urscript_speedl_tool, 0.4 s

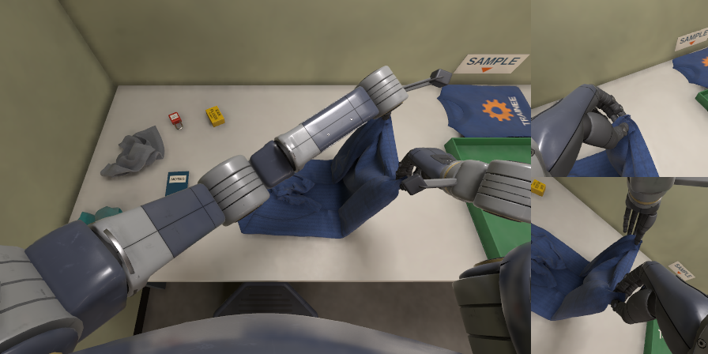R 303 512 254, 0 100 0, 0 0 100, 2, tips 16 42 123, 21 60 126, 4 58 125, -12 52 122, -28 54 109. L 299 512 450, 43 91 0, 0 0 -100, 5, tips 17 -40 122, 21 -61 125, 5 -59 125, -13 -56 122, -28 -57 109. Base. Head 0 62. Camera 821, 0 88 47, 100 0 0

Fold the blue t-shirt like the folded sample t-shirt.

speedl(in_tool([0.000, 0.000, 0.000, 0.00, 0.00, 0.00]), a=5) # right
rq_move(255) # right
set_thumb([0.000, 0.000, 0.000]) # right
set_index([0.000, 0.000, 0.000]) # right
set_middle([0.000, 0.000, 0.000]) # right
set_ring([0.000, 0.000, 0.000]) # right
set_little([0.000, 0.000, 0.000]) # right
speedl(in_tool([-0.002, 0.002, -0.001, 0.00, 0.00, 0.00]), a=5) # left
rq_move(255) # left
set_thumb([0.000, 0.000, 0.000]) # left
set_index([0.000, 0.000, 0.000]) # left
set_middle([0.000, 0.000, 0.000]) # left
set_ring([0.000, 0.000, 0.000]) # left
set_little([0.000, 0.000, 0.000]) # left
set_base([0.000, 0.000, 0.000])
set_head([0.00, 0.00])
